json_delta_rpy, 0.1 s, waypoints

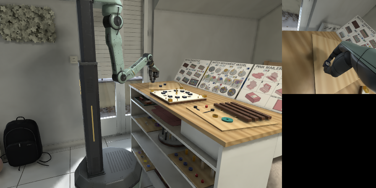R 508 210 73, 0 0 -100, 86 51 0, 9, tips 20 37 148, 21 77 149, 8 53 79, -14 50 71. Base. Camera -205 -1314 371, 35 90 -25, 93 -36 0

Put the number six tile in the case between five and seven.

{"arm": {"position": {"x": -22.7, "y": -111.8, "z": 15.6}, "rotation": {"roll": -0.3, "pitch": 0.3, "yaw": -33.5}, "grip": 0.00, "thumb": {"thumb_x": 1.0, "thumb_y": 10.2, "thumb_z": -2.5}, "index": {"index_x": 1.5, "index_y": -10.8, "index_z": -2.9}, "middle": {"middle_x": 0.0, "middle_y": 1.0, "middle_z": -3.0}, "ring": {"ring_x": 0.0, "ring_y": 1.0, "ring_z": -3.0}}, "base": {"forward": 0.1, "left": 0.0, "turn_left": 0.0}}
